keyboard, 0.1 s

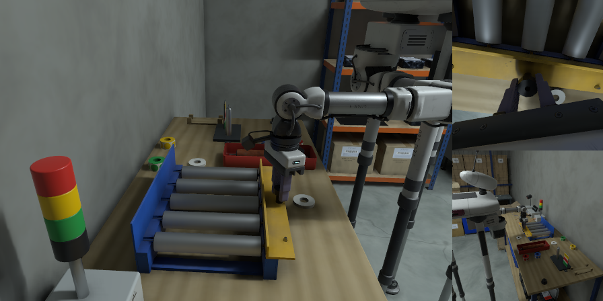R 133 411 658, -1 100 0, -32 0 95, 29. Base. Camera 500, 0 42 91, 100 -1 0

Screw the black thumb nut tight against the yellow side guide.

> e1 z12
